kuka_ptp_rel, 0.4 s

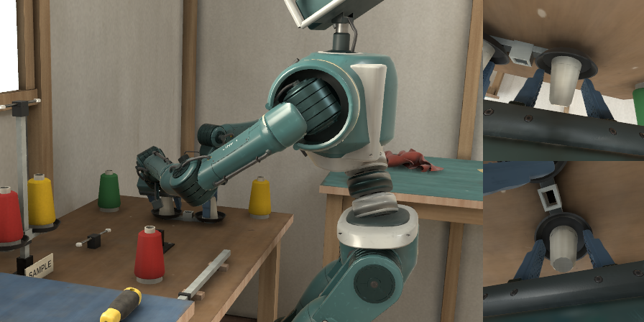R joints 49 46 -69 113 -118 90 58, 385 -182 34, 0 1 -100, 6 -100 -1, 58. L joints 52 -2 -64 59 72 -55 138, 508 -171 42, 6 -69 -72, 100 9 0, 58. Torso joints 355. Base. Camera -166 1551 550, 25 -95 -20, -96 -27 4

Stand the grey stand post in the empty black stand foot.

R: PTP_REL {A1 3.26, A2 2.63, A3 3.33, A4 3.36, A5 6.09, A6 1.93, A7 -5.06}
L: PTP_REL {A1 2.15, A2 6.33, A3 -1.08, A4 10.44, A5 0.64, A6 -3.36, A7 3.71}
